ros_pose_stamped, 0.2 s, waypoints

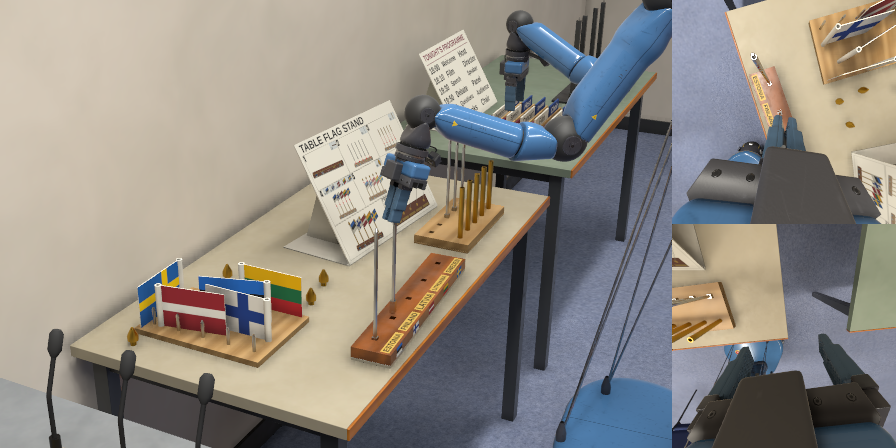R 519 -373 1033, 0 0 -100, 0 -100 0, 94. L 549 554 1039, 17 30 -94, 86 -51 0, 7. Base. Camera -108 2367 1865, 36 -84 -40, -92 -39 -1
right_pose: {position: {x: 0.5187, y: -0.3733, z: 1.0329}, orientation: {x: 1.000, y: 0.000, z: 0.001, w: 0.000}}
right_gripper: {position: 0.0940}
left_pose: {position: {x: 0.5489, y: 0.5536, z: 1.0391}, orientation: {x: -0.857, y: -0.485, z: -0.151, w: 0.088}}
left_gripper: {position: 0.0075}
base: {forward: 0.0000, left: 0.0000, turn_left: 0.000}

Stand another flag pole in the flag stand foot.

right_pose: {position: {x: 0.5184, y: -0.3730, z: 1.0330}, orientation: {x: 1.000, y: 0.000, z: 0.001, w: 0.001}}
left_pose: {position: {x: 0.5500, y: 0.5562, z: 1.0371}, orientation: {x: -0.864, y: -0.474, z: -0.147, w: 0.082}}
left_gripper: {position: 0.0005}
base: {forward: 0.0002, left: -0.0005, turn_left: -0.001}
